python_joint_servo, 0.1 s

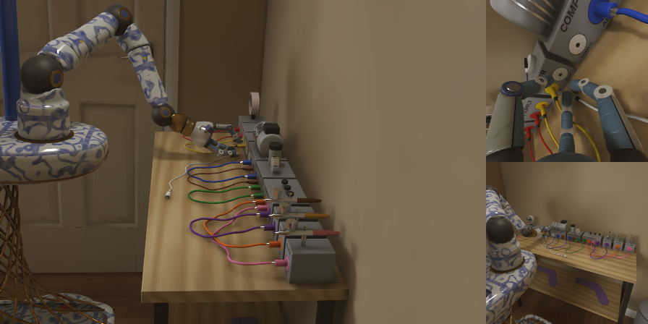R joints -59 62 -36 119 23 -45 -149, 626 186 37, 90 1 -43, -43 0 -90, 24, tips 0 -32 146, 12 7 146, -12 7 146. Torso joints 531. Base. Camera 421 -1585 660, 13 93 -35, 99 -11 6
arm.servo_j([-1.027, 1.081, -0.622, 2.085, 0.396, -0.794, -2.594])
arm.gripper.move(0.024)
arm.move_thumb(0.000, -0.032, 0.146)
arm.move_index(0.012, 0.007, 0.146)
arm.move_middle(-0.012, 0.007, 0.146)
torso.move(0.531)
base.move(0.000, 0.000, 0.000)

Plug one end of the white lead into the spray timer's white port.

arm.servo_j([-0.969, 0.967, -0.601, 2.075, 0.267, -0.623, -2.609])
arm.move_index(0.011, 0.007, 0.146)
